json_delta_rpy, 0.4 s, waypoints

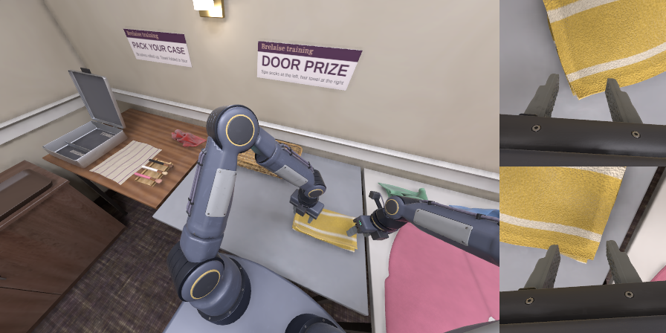R 450 -204 880, 3 10 -99, 49 -87 -7, 54. L 421 1 879, 6 -9 -99, -23 -97 7, 54. Base. Camera 42 38 1519, 59 33 -74, 49 -87 0

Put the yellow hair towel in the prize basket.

{"right": {"position": {"x": 33.6, "y": 2.4, "z": -2.1}, "rotation": {"roll": 1.8, "pitch": 6.0, "yaw": -20.6}}, "left": {"position": {"x": 33.7, "y": 6.8, "z": -1.3}, "rotation": {"roll": -3.6, "pitch": 5.5, "yaw": 20.6}}, "base": {"forward": -0.1, "left": 0.1, "turn_left": 0.0}}
